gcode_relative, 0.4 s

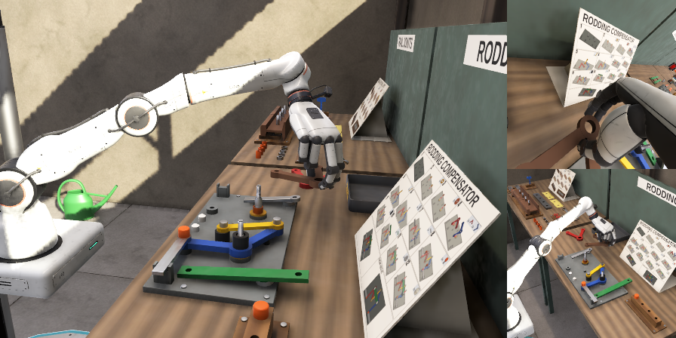R 821 128 990, -1 -2 -100, 55 -83 1, 47, tips 20 32 176, 34 100 178, 9 101 177, -15 61 80, -31 60 72. Base. Camera 795 -900 1341, -13 94 -31, 99 15 2

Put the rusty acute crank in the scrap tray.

G91 G1 X-0.4 Y-0.8 Z-0.2 A0.0 B0.0 C0.0 S32.1
M100 (base) 41.4 33.6 0.0
